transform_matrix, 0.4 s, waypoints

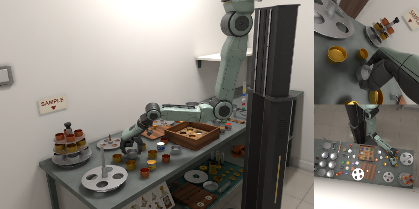R 596 -79 36, -5 -20 -98, 97 -26 0, 33, tips 20 20 148, 20 91 150, 8 52 86, -14 49 77. Camera 683 1171 657, -17 -94 -28, -98 19 -4
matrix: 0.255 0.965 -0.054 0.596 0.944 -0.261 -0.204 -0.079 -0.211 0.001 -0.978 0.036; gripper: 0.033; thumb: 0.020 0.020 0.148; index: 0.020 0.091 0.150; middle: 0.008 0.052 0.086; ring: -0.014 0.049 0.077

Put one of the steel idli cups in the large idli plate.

matrix: 0.254 0.966 -0.055 0.604 0.944 -0.260 -0.204 -0.040 -0.211 0.000 -0.977 0.076; gripper: 0.018; thumb: 0.021 0.031 0.147; index: 0.021 0.081 0.149; middle: 0.008 0.052 0.080; ring: -0.014 0.050 0.072
